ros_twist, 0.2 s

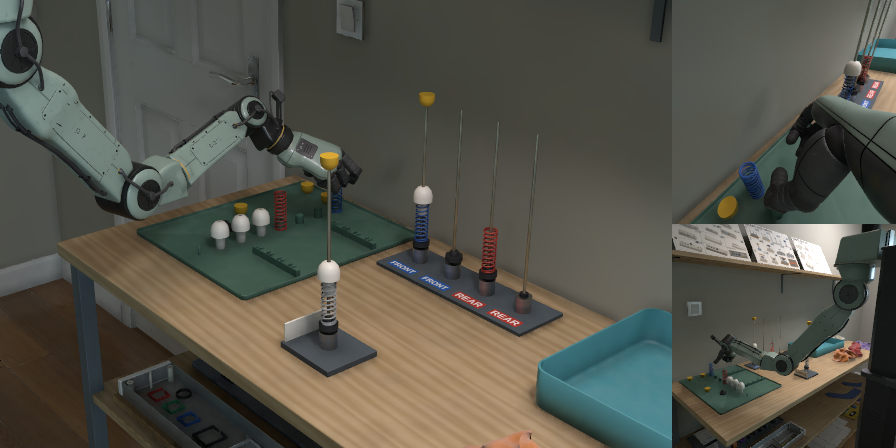R 818 228 101, 52 32 -79, 52 -85 0, 25, tips 23 26 128, 22 87 130, 8 52 89, -13 49 80. Base. Camera -289 -1628 947, 47 79 -40, 86 -51 1

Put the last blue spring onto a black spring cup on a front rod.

twist: {linear: {x: 0.122, y: 0.151, z: -0.002}, angular: {x: -0.03, y: 0.00, z: 0.14}}
gripper: {position: 0.025}
thumb: {thumb_x: 0.000, thumb_y: 0.000, thumb_z: 0.000}
index: {index_x: 0.000, index_y: 0.000, index_z: 0.000}
middle: {middle_x: 0.000, middle_y: 0.000, middle_z: 0.000}
ring: {ring_x: 0.000, ring_y: 0.000, ring_z: 0.000}
cmd_vel: {linear: {x: 0.000, y: 0.000}, angular: {z: 0.00}}
